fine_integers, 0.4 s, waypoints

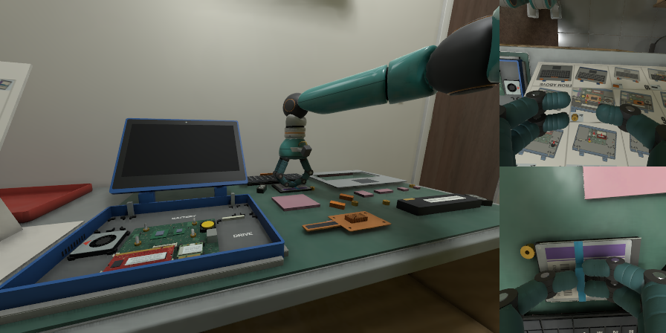R 631 -276 12, 0 -1 -100, 2 100 -1, 3, tips 0 -13 129, 12 7 130, -12 8 130. L 371 342 248, 0 1 -100, 1 100 1, 24, tips 0 22 129, 12 -20 131, -12 -20 130. Base. Camera 188 -24 165, 95 -25 -18, -25 -97 0
63113,-27568,1191,360,31402,-115,299,0,-1254,12866,1152,749,12984,-1151,762,12959,37085,34196,24837,-83,-31406,-142,2448,0,2153,12934,1152,-1968,13069,-1151,-2044,13046,0,0,0

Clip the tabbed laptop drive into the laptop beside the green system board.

62946,-27413,2896,497,31401,-106,0,0,-361,12374,1152,-1,12609,-1152,46,12587,37062,34199,24831,-83,-31406,-141,2431,0,2208,12934,1151,-1958,13076,-1152,-2033,13054,0,0,0
